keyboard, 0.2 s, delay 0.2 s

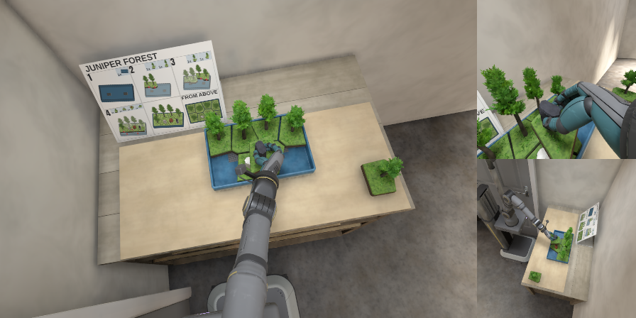R 10 757 321, -40 61 68, 86 0 51, 20, tips 14 23 104, 17 55 105, 4 56 105. Base. Camera 961, -7 93 36, 100 7 0

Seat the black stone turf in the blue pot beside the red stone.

> d30 f19 w8 e5 x15 thumb -1 -1 0
